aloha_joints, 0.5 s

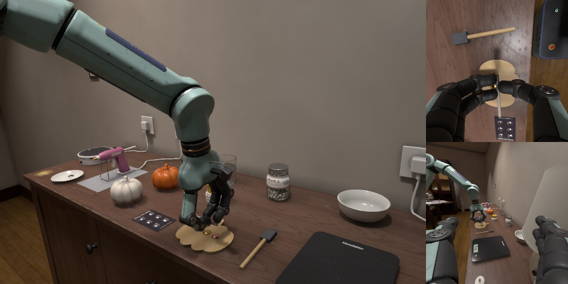R joints 27 24 -5 88 26 116 -69, 600 -302 298, 26 96 -7, 96 -27 -1, 152, tips 0 -92 177, 15 90 178, -15 90 178. L joints -10 23 -1 108 -43 55 12, 578 202 57, 14 0 -99, -99 0 -14, 0, tips 0 13 159, 15 -9 160, -15 -9 160. Torso joints 358. Camera 126 -203 413, 74 62 -27, 63 -77 -6
[-0.176, 0.406, -0.020, 1.884, -0.745, 0.961, 0.210, 0.00, 0.000, 0.013, 0.159, 0.015, -0.009, 0.160, -0.015, -0.009, 0.160, 0.466, 0.412, -0.085, 1.527, 0.455, 2.030, -1.205, 1.00, 0.000, -0.092, 0.177, 0.015, 0.090, 0.178, -0.015, 0.090, 0.178, 0.358]

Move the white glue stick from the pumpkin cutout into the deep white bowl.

[-0.191, 0.402, -0.015, 1.825, -0.709, 1.001, 0.254, 0.00, 0.000, 0.010, 0.158, 0.015, -0.007, 0.159, -0.015, -0.007, 0.159, 0.465, 0.413, -0.085, 1.527, 0.455, 2.030, -1.204, 1.00, 0.000, -0.092, 0.177, 0.015, 0.090, 0.178, -0.015, 0.090, 0.178, 0.358]
